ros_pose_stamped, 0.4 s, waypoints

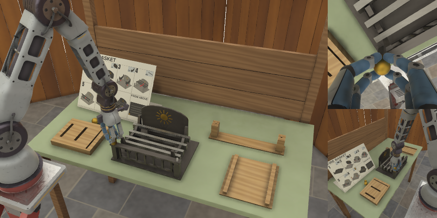R 564 -177 128, 0 0 -100, -49 -87 0, 2, tips 20 -8 144, 18 9 145, -18 10 146, -18 -10 145. Base. Camera -332 -814 1057, 74 33 -59, 38 -92 -4
pose: {position: {x: 0.5643, y: -0.1765, z: 0.1283}, orientation: {x: 0.967, y: -0.255, z: 0.001, w: 0.001}}
gripper: {position: 0.0015}
thumb: {thumb_x: 0.0198, thumb_y: -0.0082, thumb_z: 0.1444}
index: {index_x: 0.0184, index_y: 0.0093, index_z: 0.1448}
middle: {middle_x: -0.0184, middle_y: 0.0103, middle_z: 0.1455}
ring: {ring_x: -0.0184, ring_y: -0.0105, ring_z: 0.1451}
base: {forward: 0.0000, left: 0.0000, turn_left: 0.000}

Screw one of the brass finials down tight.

pose: {position: {x: 0.5643, y: -0.1766, z: 0.1292}, orientation: {x: 0.937, y: -0.350, z: 0.001, w: 0.001}}
gripper: {position: 0.0000}
thumb: {thumb_x: 0.0180, thumb_y: 0.0011, thumb_z: 0.1401}
index: {index_x: 0.0184, index_y: -0.0074, index_z: 0.1369}
middle: {middle_x: -0.0184, middle_y: -0.0088, middle_z: 0.1365}
ring: {ring_x: -0.0184, ring_y: 0.0080, ring_z: 0.1362}
